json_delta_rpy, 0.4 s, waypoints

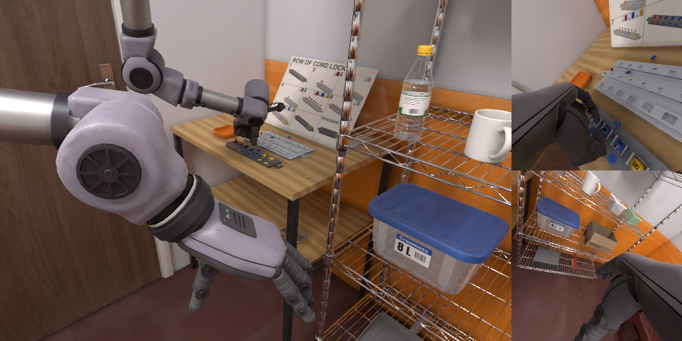R 167 -271 969, 0 0 -100, 100 0 0, 96, tips 15 -12 123, 26 105 124, 5 106 125, -16 106 122, -40 102 103. L 294 492 838, 0 0 -100, 17 -99 0, 4, tips 16 -32 108, 22 -60 109, 5 -44 74, -11 -40 66, -27 -38 59. Base. Camera 131 -546 1273, 15 88 -45, 98 -17 -1

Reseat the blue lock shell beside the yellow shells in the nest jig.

{"right": {"position": {"x": 0.0, "y": 0.0, "z": -0.3}, "thumb": {"thumb_x": 0.0, "thumb_y": 0.1, "thumb_z": 0.0}, "index": {"index_x": 0.0, "index_y": -0.1, "index_z": 0.0}, "ring": {"ring_x": 0.0, "ring_y": -0.1, "ring_z": 0.0}}, "left": {"position": {"x": 2.4, "y": -5.0, "z": 15.2}, "rotation": {"roll": 2.4, "pitch": -0.8, "yaw": -9.8}, "grip": 0.11, "thumb": {"thumb_x": -1.0, "thumb_y": 4.0, "thumb_z": 0.0}, "index": {"index_x": 0.0, "index_y": -4.0, "index_z": 0.0}, "middle": {"middle_x": 0.0, "middle_y": -0.1, "middle_z": 0.1}, "ring": {"ring_x": -0.1, "ring_y": -0.2, "ring_z": -0.7}, "little": {"little_x": -0.2, "little_y": 0.2, "little_z": -0.5}}, "base": {"forward": -0.1, "left": 0.2, "turn_left": 0.0}}
